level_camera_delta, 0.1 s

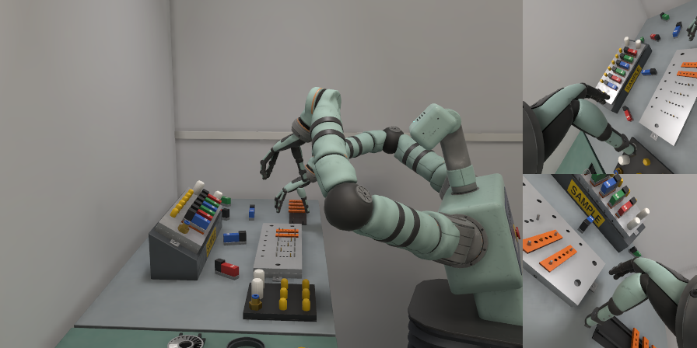R 99 480 1575, 0 100 3, -100 0 9, 80, tips 13 -7 104, 18 86 105, 3 86 105. L 57 283 1207, 0 100 0, 91 0 -42, 81, tips 13 10 103, 18 -89 104, 3 -90 105. Base. Camera 549, 0 22 97, 100 0 0

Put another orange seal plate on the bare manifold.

R510501551499501500501t500500500i500500500m500500500 L500500500500500500500 B500500500
